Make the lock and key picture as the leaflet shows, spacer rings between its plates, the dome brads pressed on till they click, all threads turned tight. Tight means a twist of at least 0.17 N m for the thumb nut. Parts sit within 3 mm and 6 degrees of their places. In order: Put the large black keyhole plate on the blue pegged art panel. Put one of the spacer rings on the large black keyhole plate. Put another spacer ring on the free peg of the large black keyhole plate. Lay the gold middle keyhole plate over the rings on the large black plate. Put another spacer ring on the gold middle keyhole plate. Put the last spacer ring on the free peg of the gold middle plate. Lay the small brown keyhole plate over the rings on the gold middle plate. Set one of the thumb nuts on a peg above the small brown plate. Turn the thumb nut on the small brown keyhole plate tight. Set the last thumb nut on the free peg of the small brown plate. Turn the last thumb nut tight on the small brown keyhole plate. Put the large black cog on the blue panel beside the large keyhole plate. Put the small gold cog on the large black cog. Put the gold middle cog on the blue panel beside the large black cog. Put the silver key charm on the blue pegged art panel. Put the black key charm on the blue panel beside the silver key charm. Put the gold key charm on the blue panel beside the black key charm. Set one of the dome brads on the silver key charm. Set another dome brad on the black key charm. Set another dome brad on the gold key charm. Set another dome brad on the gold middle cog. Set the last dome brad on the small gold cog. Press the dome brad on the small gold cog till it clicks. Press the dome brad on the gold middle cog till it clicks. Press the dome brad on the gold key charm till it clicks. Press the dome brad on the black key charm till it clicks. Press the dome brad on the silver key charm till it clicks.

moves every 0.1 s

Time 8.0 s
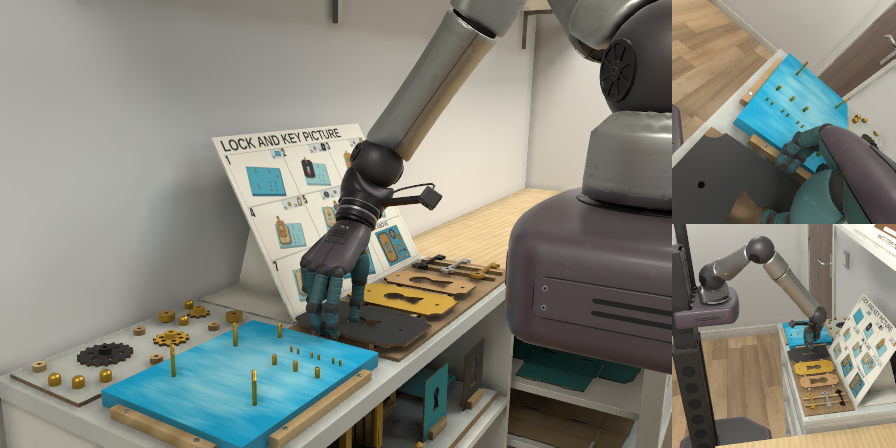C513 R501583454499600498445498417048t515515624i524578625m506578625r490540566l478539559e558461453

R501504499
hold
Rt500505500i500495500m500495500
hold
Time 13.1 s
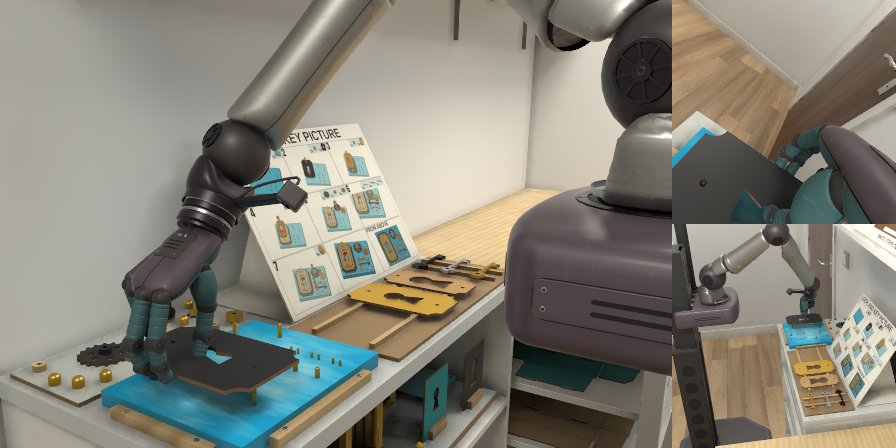C513 R458574402500600497445498417038t515520624i523573625m506573625r490542556l478542551e524454437

R501519500
R501520500t501513498i500493499m500493498r500501500
R501516500t500504500i500498500m500498500
Rt500499500i500501500m500501500r500499500
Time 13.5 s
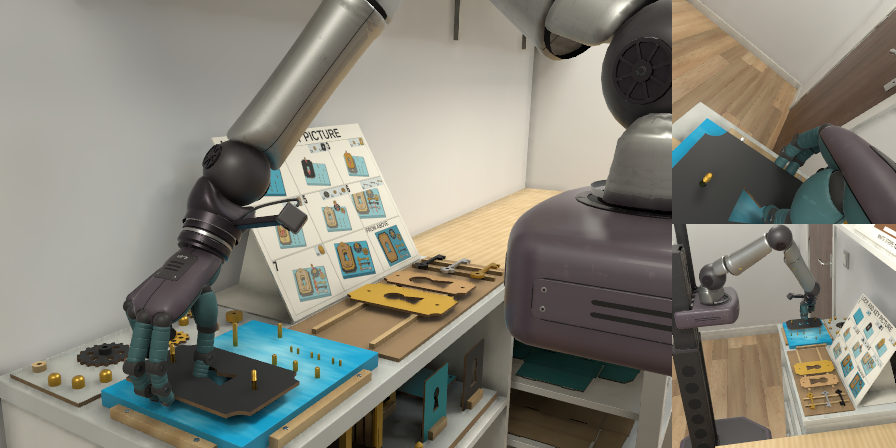C513 R458580402500600497445498417039t515519624i524573625m506573625r490543556l478542551e523459439

Rt500497500i500503500m500503500r500499500
R501499500t500496500i500505500m500505500
R501490500
R501481500
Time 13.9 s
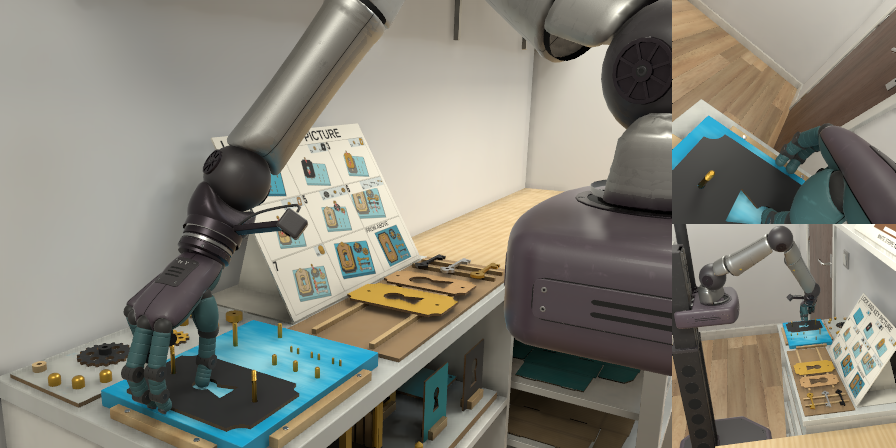C513 R458580402500600498445498417048t515515625i524578626m506578626r490542556l478542551e522459439

R501474500r500498503l500499501
R502472500r500499506l501498505
R501479500r500499505l501499504
Rr500500503l501499506
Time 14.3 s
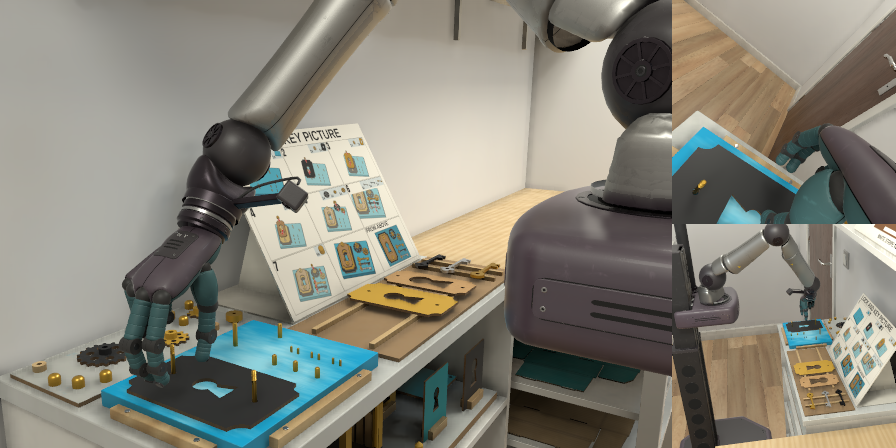C513 R458573402500600498445498417049t515515625i524579626m506579626r490540561l478540554e525453437

Rr500500502
Rr500500502l500499504
Rr500500502l500500502
Rr500500502
Rr500500502
Rt500497501i499504501m500496498
